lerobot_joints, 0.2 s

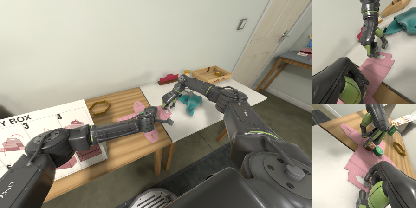R joints 72 47 -81 52 120 -78 -92, 537 -328 8, 0 0 -100, 0 100 0, 12, tips 18 28 106, 17 67 108, 6 43 75, -10 40 66, -21 39 59. L joints 74 -2 -98 87 22 -62 82, 481 -198 34, 23 -16 -96, -85 45 -28, 0, tips 21 -44 80, 18 -48 125, 6 -44 74, -10 -40 66, -22 -39 59. Torso joints 347. Base. Head -24 43. Camera 99 -37 545, 67 -30 -68, -41 -91 0
{"right_j1.pos": 72.3, "right_j2.pos": 46.9, "right_j3.pos": -81.0, "right_j4.pos": 52.5, "right_j5.pos": 120.4, "right_j6.pos": -78.3, "right_j7.pos": -92.1, "right_grip.pos": 13, "right_thumb_x.pos": 17.5, "right_thumb_y.pos": 27.7, "right_thumb_z.pos": 106.4, "right_index_x.pos": 17.1, "right_index_y.pos": 67.1, "right_index_z.pos": 108.2, "right_middle_x.pos": 6.4, "right_middle_y.pos": 43.2, "right_middle_z.pos": 74.5, "right_ring_x.pos": -10.3, "right_ring_y.pos": 39.8, "right_ring_z.pos": 65.9, "right_little_x.pos": -21.0, "right_little_y.pos": 38.8, "right_little_z.pos": 59.5, "left_j1.pos": 74.2, "left_j2.pos": -2.5, "left_j3.pos": -98.5, "left_j4.pos": 87.1, "left_j5.pos": 21.7, "left_j6.pos": -62.4, "left_j7.pos": 81.9, "left_grip.pos": 0, "left_thumb_x.pos": 21.0, "left_thumb_y.pos": -44.2, "left_thumb_z.pos": 80.2, "left_index_x.pos": 17.7, "left_index_y.pos": -47.7, "left_index_z.pos": 124.6, "left_middle_x.pos": 6.2, "left_middle_y.pos": -43.7, "left_middle_z.pos": 74.1, "left_ring_x.pos": -10.0, "left_ring_y.pos": -40.4, "left_ring_z.pos": 66.0, "left_little_x.pos": -22.0, "left_little_y.pos": -38.7, "left_little_z.pos": 59.5, "t1.pos": 346.9, "forward.pos": 0.0, "left.pos": 0.0, "turn_left.pos": 0.0, "pan.pos": -24.1, "tilt.pos": 43.0}

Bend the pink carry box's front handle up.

{"right_j1.pos": 71.8, "right_j2.pos": 46.3, "right_j3.pos": -81.0, "right_j4.pos": 51.6, "right_j5.pos": 120.4, "right_j6.pos": -77.9, "right_j7.pos": -92.7, "right_grip.pos": 13, "right_thumb_x.pos": 17.6, "right_thumb_y.pos": 27.7, "right_thumb_z.pos": 106.4, "right_index_x.pos": 17.4, "right_index_y.pos": 67.2, "right_index_z.pos": 107.5, "right_middle_x.pos": 6.4, "right_middle_y.pos": 43.3, "right_middle_z.pos": 74.7, "right_ring_x.pos": -10.4, "right_ring_y.pos": 39.9, "right_ring_z.pos": 66.0, "right_little_x.pos": -21.1, "right_little_y.pos": 39.2, "right_little_z.pos": 59.4, "left_j1.pos": 72.2, "left_j2.pos": -2.8, "left_j3.pos": -97.9, "left_j4.pos": 86.3, "left_j5.pos": 20.0, "left_j6.pos": -62.8, "left_j7.pos": 81.5, "left_grip.pos": 0, "left_thumb_x.pos": 20.9, "left_thumb_y.pos": -44.2, "left_thumb_z.pos": 80.2, "left_index_x.pos": 17.3, "left_index_y.pos": -48.2, "left_index_z.pos": 124.3, "left_middle_x.pos": 6.2, "left_middle_y.pos": -43.1, "left_middle_z.pos": 74.2, "left_ring_x.pos": -10.1, "left_ring_y.pos": -40.4, "left_ring_z.pos": 66.6, "left_little_x.pos": -22.0, "left_little_y.pos": -38.8, "left_little_z.pos": 59.4, "t1.pos": 346.9, "forward.pos": 0.0, "left.pos": 0.0, "turn_left.pos": 0.0, "pan.pos": -24.0, "tilt.pos": 43.0}
